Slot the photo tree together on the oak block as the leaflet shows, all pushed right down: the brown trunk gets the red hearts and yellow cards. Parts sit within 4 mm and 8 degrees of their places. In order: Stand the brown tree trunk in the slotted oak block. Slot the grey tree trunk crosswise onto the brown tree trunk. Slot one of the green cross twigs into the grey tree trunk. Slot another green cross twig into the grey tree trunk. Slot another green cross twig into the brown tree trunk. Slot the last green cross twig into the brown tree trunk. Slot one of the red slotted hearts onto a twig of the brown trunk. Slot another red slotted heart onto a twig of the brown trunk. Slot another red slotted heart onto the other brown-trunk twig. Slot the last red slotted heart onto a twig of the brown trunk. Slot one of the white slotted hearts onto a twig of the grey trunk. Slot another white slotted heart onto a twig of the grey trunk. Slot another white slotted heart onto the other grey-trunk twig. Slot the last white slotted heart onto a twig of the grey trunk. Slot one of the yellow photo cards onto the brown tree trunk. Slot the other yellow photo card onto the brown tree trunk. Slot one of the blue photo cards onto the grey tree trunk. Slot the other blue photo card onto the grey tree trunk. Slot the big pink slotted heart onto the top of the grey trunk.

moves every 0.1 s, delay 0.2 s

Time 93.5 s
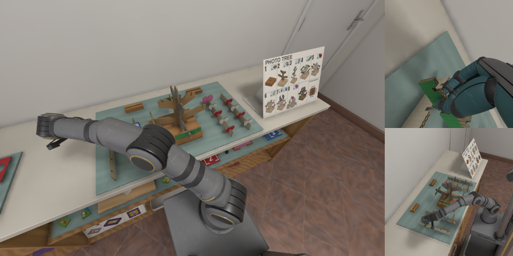C551 R400619341523597511458500591002t513532605i518547605m503546605e479568291 E477551

R534445520500478500500
R535445521500477500500
R535445521500477500500
R536446521500477500500
R537447520500477500500
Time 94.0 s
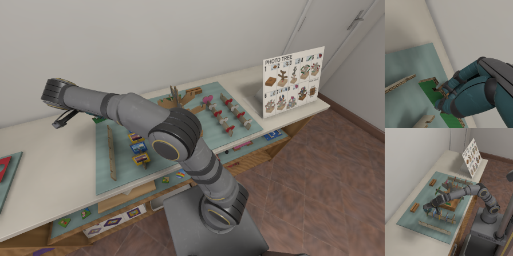C551 R413597348519597517433500575002t513532605i518547605m503546605e497555291 E477551

R539450519500477500500
R543454517500477500500
R547458515500477500500
R551464511500477500500
R555469509500477500500
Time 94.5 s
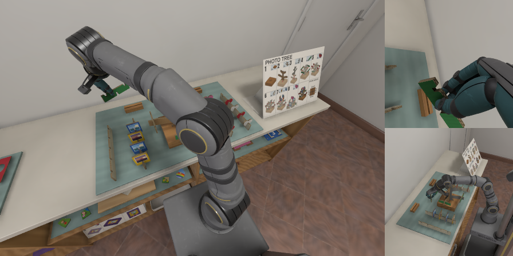C551 R429576356512597523412500548002t513532605i518547605m503546605e509551290 E477551

R560476505500477499500
R564481503500477499500
R567489499500478499500
R568495496500479500500
R569502493499481500500
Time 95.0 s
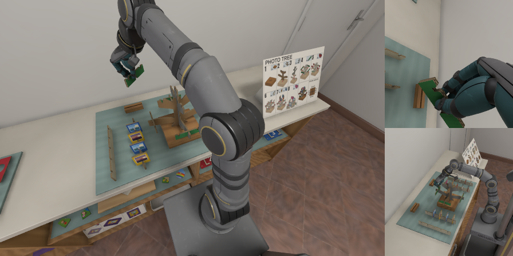C551 R453564359504597526401500517002t513532605i518547605m503546605e518548284 E477551

R568506491499482500500
R568510491499483499500
R568511490499483499500
R568512489499483499500
R568513490499483499500
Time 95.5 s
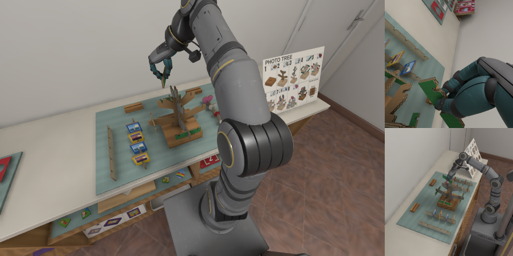C551 R484566355496596526401499487002t513532605i518547605m503546605e523546277 E477551

R566517492499483499500
R562523498499484499500
R550534508499487499500
R534544519499490499500
R515551529
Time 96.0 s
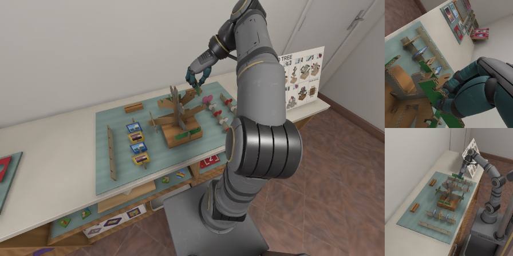C551 R509572352490596525406499465002t513532605i518547605m503546605e525547279 E477551

R502554534
R495552533
R494549527
R495539517
R497529509
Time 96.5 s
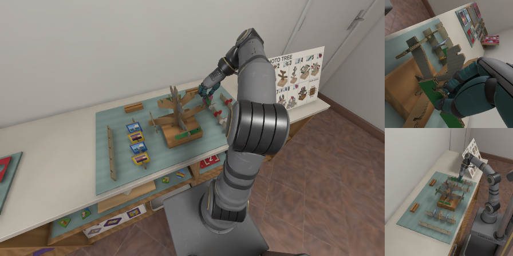C551 R514593363489597523409499459002t513532605i518547605m503546605e527549291 E477551

R499516503
hold
hold
hold
R500500500500499499500
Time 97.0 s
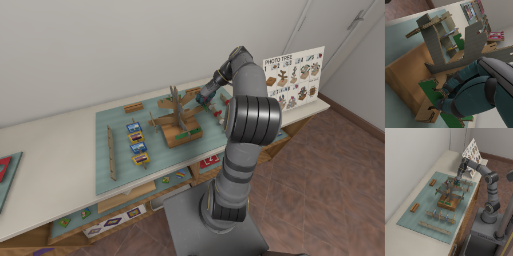C551 R513603367489597523409500459002t513532605i518547605m503546605e527550293 E477551

R500502500501497498500
R499503499501496497500
R499505499501496498500
R499506499
R500507500
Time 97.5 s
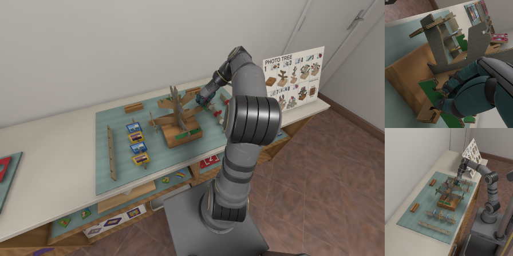C551 R513604366491597524411503455002t513532605i518547605m503546605e526550293 E477551

R501507501
R501507501
R500507500
R500507500
R500507500
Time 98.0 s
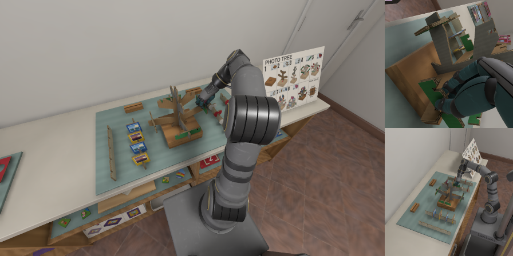C551 R513607366491597524411503455002t513532605i518547605m503546605e526550293 E477551

R500507501
R500507501
R499507501
R499507500
R500506500
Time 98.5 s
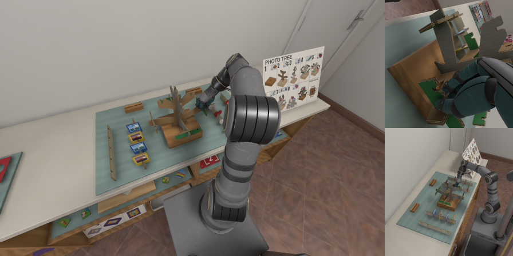C551 R513610366491597524411503455002t513532605i518547605m503546605e526550294 E477551

Rt500507497
R500501501
R500500501
hold
Ri500497499
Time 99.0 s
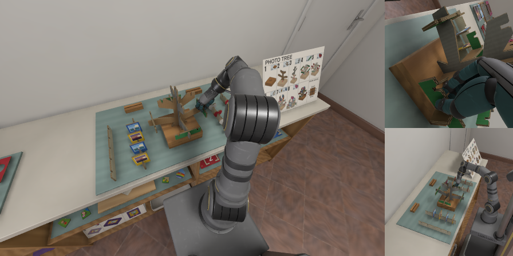C551 R513611366491597524411503455002t513532604i518547605m503546605e526550294 E477551

Rt500503499i500498499m500499499
Rt500499500i500501500m500501500
hold
Rt500498500i500502500m500502500
Rt500498500i500502500m500502500
Rt500497500i500504500m500504500
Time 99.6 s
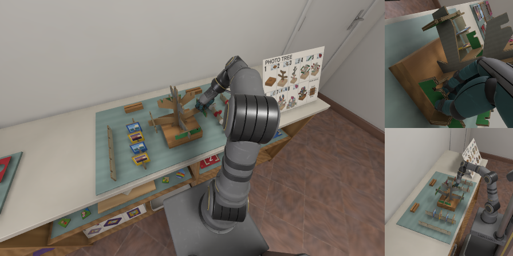C551 R513611366491597524411503455005t513530604i518548605m503547605e526550294 E477551

Rt500496500i500505500m500506500
Rt500496500
hold
hold
hold
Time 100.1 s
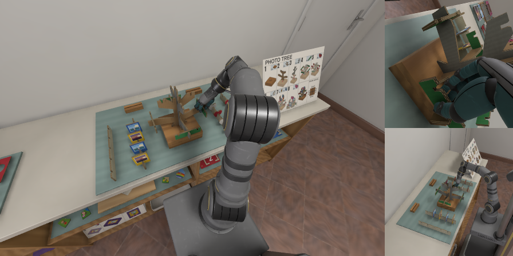C551 R513611366491597524411503455015t512526604i518554605m503554605e526550294 E477551

hold
hold
hold
R500498500
R500491500
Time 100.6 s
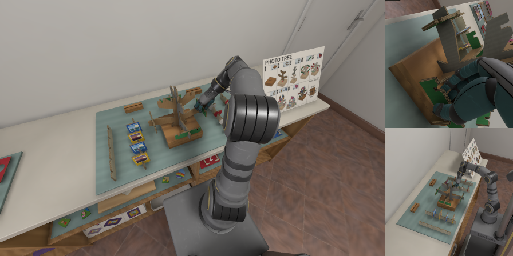C551 R513611366491597524411503455016t512525604i518554605m503554605e526550294 E477551

R501483500
R505475497500502500500
R511473493499505499500
R523483485499510499500
R533497478498515499500
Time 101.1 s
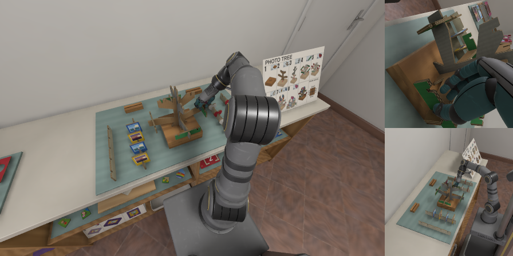C551 R513606366491597524410503456016t512525604i518554605m503554605e527549292 E477551

R540509473497520500500
R541512472496522500500
R534511477496523500500
R525509483496523500500
R515505491496523500500
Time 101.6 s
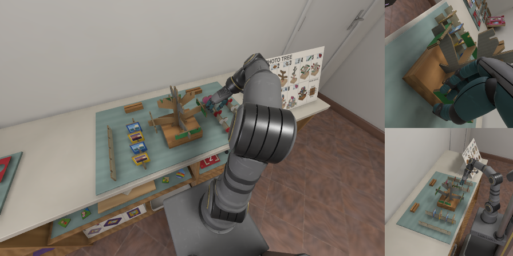C551 R528606356498597522402502479016t512525604i518554605m503554605e527547281 E477551

R508502495496523500500
R504500498496523500500
R502500499496524500500
R502500500496524501500
R502501500496523501500
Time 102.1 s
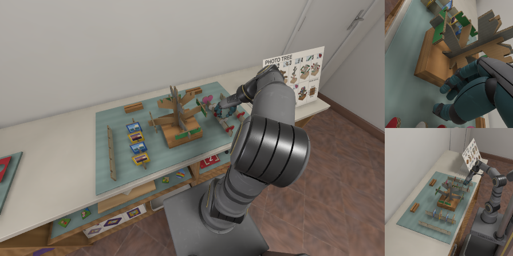C551 R534607352504599517401502514016t512525604i518554605m503554605e526546273 E477551

R503501500497523502500
R504503501497523502500
R505504501497523502500
R506506502497523502500
R508507503497523502500
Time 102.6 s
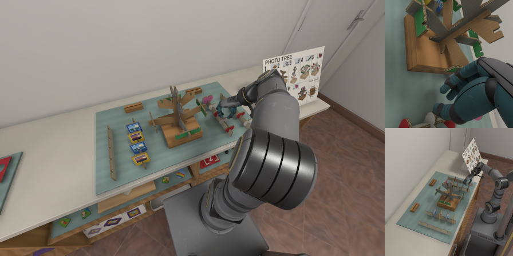C551 R535608351506599509413501550016t512525604i518554605m503554605e524546268 E477551

R509509504497524503500
R511511505498524503500
R512513506498523503500
R513514506498523503500
R513515506498522503500
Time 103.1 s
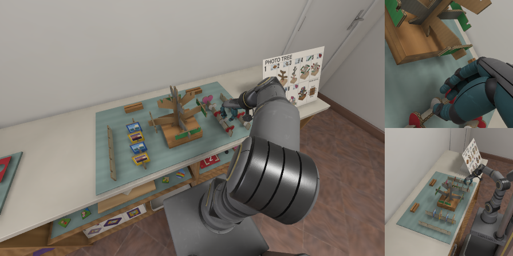C551 R539612352504600503433501574016t512525604i518554605m503554605e523547265 E477551

R511517505499520503500
R509518505499517502500
R506520503500511501500
R503520502500506501500
R501515501500502500500
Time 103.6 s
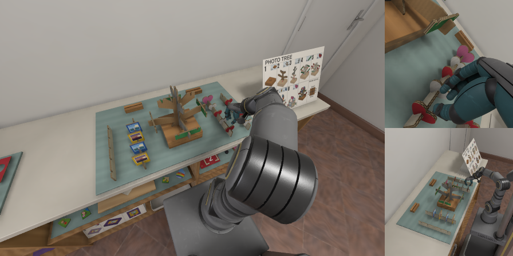C551 R543619354501600500458500591016t512525604i518554605m503554605e523547266 E477551

hold
hold
hold
R500506501
R500513501
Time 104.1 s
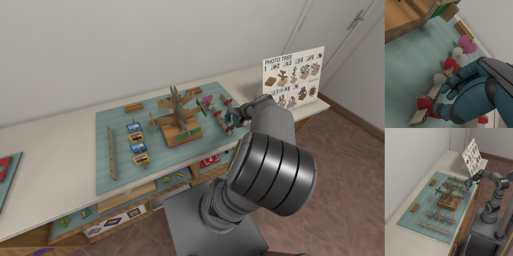C551 R544623355501600500461500592016t512525604i518554605m503554605e524547267 E477551

R501518501
R501517500
R500511500
hold
R500501501
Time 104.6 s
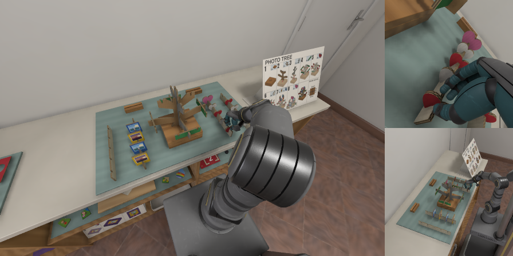C551 R544629355500600500461500592016t512525604i518554605m503554605e525546270 E477551

Rt500502500i500498500m501497500
Rt500504500i500496500m501495500
Ri500496500
Rt500504500i500496500m500495500
Rt500504500i500495500m500495500
Rm500495500
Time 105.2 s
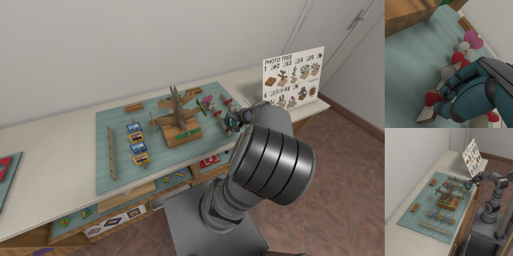C551 R544630355501600500461500592009t513528604i518550605m504550605e525546270 E477551

Rt500504500i500495500m500495500
Rt500501500i500499500m500499500
Rt501505499i500497499m500499499
Rt501505498
Rt501507498i500496499m500497499
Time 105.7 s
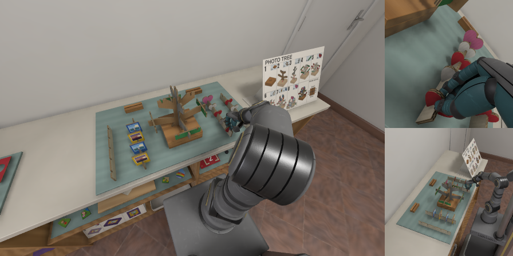C551 R544630355501600500461500592003t513530605i518547606m504546606e525546270 E477551

Rt500506498
hold
hold
R500492501
R499482501
